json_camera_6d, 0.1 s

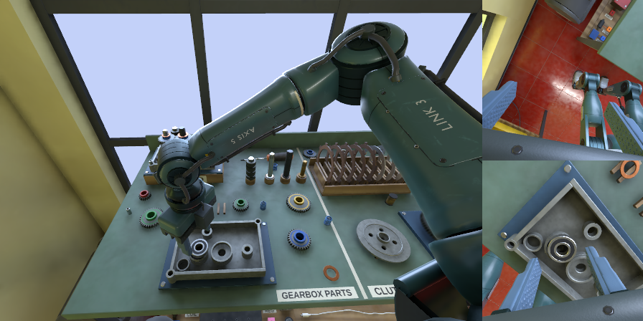R -98 168 450, 0 79 62, 46 -55 70, 56. L -445 138 183, 0 79 61, 94 -21 27, 110. Base. Head -20 38. Camera 491, 0 -79 -61
{"right": {"position": [-0.098, 0.168, 0.450], "rotation": [-0.887, -0.286, 0.363, 0.462, -0.548, 0.698], "gripper": 0.056}, "left": {"position": [-0.445, 0.138, 0.183], "rotation": [-0.343, -0.569, 0.747, 0.939, -0.211, 0.271], "gripper": 0.110}, "base": [0.000, 0.000, 0.000], "head": [-0.350, 0.659]}

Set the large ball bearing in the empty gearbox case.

{"right": {"position": [-0.098, 0.183, 0.461], "rotation": [-0.887, -0.286, 0.363, 0.462, -0.547, 0.698], "gripper": 0.056}, "left": {"position": [-0.445, 0.138, 0.183], "rotation": [-0.343, -0.569, 0.747, 0.939, -0.211, 0.271], "gripper": 0.110}, "base": [0.000, 0.000, 0.000], "head": [-0.349, 0.659]}
